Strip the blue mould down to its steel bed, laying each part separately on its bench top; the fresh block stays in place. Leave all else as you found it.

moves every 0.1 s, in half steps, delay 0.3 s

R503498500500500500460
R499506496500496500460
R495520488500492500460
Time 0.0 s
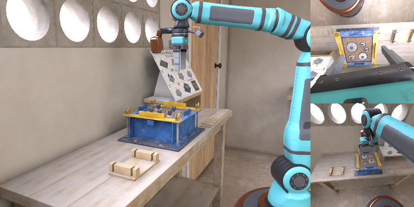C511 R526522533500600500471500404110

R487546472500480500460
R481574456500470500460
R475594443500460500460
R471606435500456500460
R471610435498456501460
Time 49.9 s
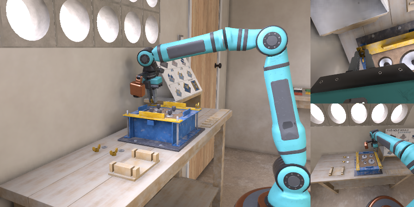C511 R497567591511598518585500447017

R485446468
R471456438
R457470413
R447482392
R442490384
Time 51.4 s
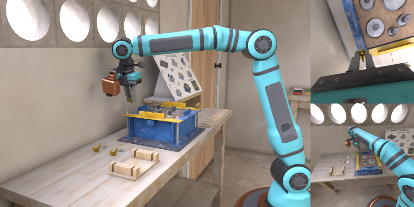C511 R473557541511598518585500447017

R450560395
R452568401
R456576406
R459584412
R465590425
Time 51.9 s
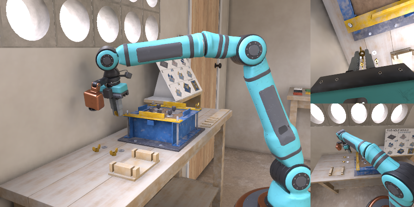C511 R462566519511598518585500447017

R473592444
R484584466
R494566484
R500546494
R503530500
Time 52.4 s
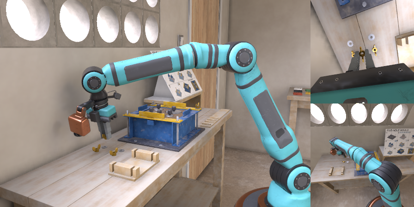C511 R452584500511598518585500447017

R503518500
R501508502
hold
hold
R501498502500500500516
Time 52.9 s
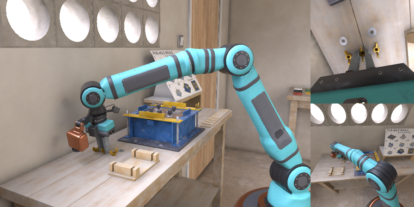C511 R451597497511598518585500447017

hold
hold
hold
R503494500
R501480502
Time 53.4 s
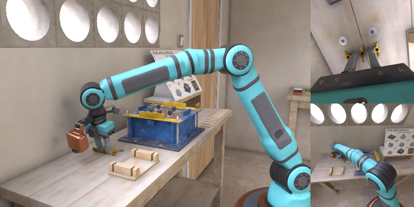C511 R451597497511598518585500447033

R503464503
R505438506
R511420516498496501500
R521410540496488501500
R535412565494482500500
R546420587493476498500
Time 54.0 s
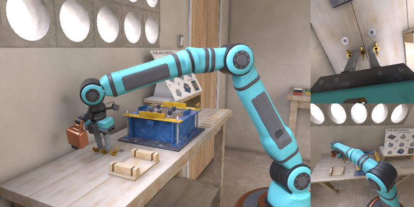C511 R451593497511598518585500447033

R552428598492472499500
R554432603492470499500
R554434606492470499500
R554438606492470499500
R556442608493470501500
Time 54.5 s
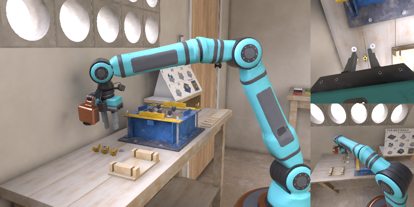C511 R458575511509598515591498459033

R557446609493468501500
R558448611493468501500
R558454611493466501500
R558460614493466501500
R559468615491464502500
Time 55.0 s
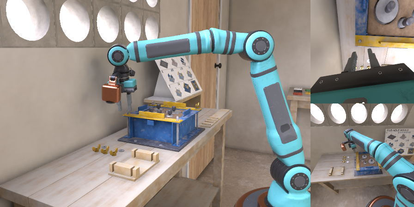C511 R469563534506599510598496481033

R561480617491464502500
R561492617491462502500
R561502617493462504500
R561512617494466502500
R561518614495470504500
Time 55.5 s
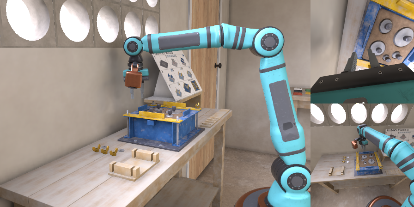C511 R481555558503600505600497508033

R554522603497480503500
R549524587498488501500
R534536561
R519548534
R509550513
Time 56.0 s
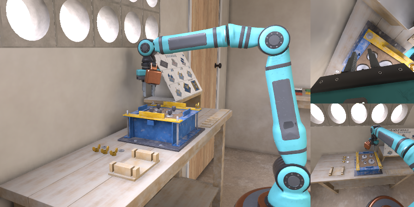C511 R492558581500600500595500531033

R504542502
R503528500
R502518499
hold
hold
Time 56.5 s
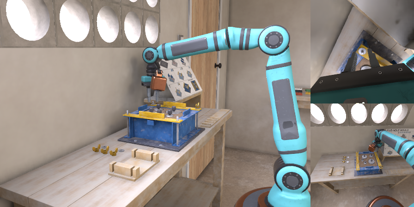C511 R497567591500600500594500534033

hold
R502498499500500500467
hold
hold
hold
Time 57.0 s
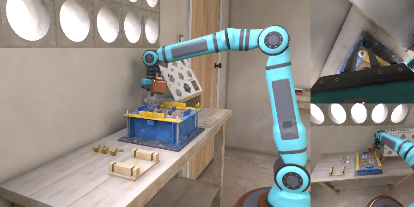C511 R497570591500600500594500534033

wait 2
R502490499
R502478499
R502460499
R500448494
R493446480500502500500
R480454459500506500500
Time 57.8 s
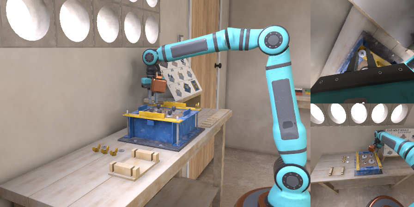C511 R497568591500600500594500534022

R466470429500510500500
R454482403500516500500
R445490384500518500500
R443492378500522500500
R441494376498524501500
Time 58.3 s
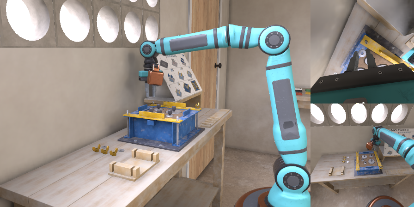C511 R493559583500600500595500530022

R441496379498526501500
R441498379498528501500
R441504379498530501500
R441512379500532503500
R443522381498532501500
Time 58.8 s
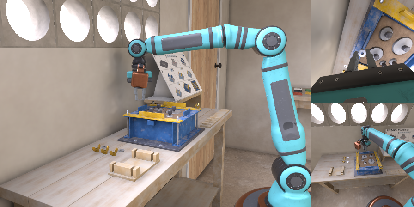C511 R482558560500600500599500515022

R444536385498534501500
R448550390498534501500
R451568397498534501500
R455578404498534501500
R459588412500534500500
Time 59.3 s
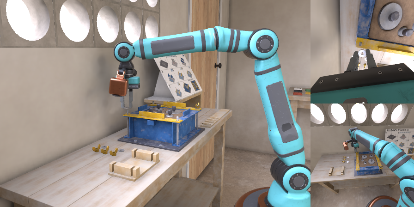C511 R468563532500600500599500489022

R464596421500534500500
R474600438498534501500
R480600459498530501500
R490580479498520501500
R498562491
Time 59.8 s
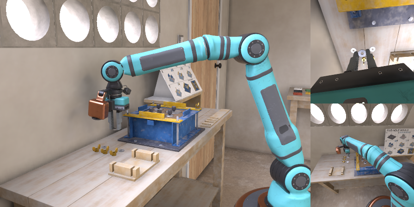C511 R459579513501600501594500466022

R502538499
R503524500
R501512502
hold
hold
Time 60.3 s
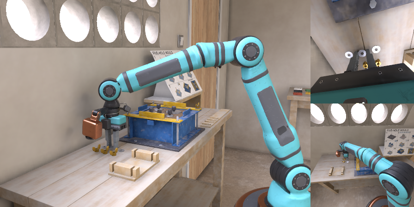C511 R457597507500600500588500453022

hold
hold
R503498500500502500510
hold
hold
hold
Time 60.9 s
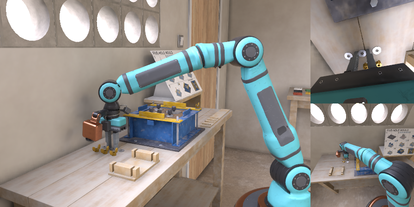C511 R457598507500600500589500454023

R503490503
R505476503
R516452510
R534428521
R551408532501500502467
R565398542
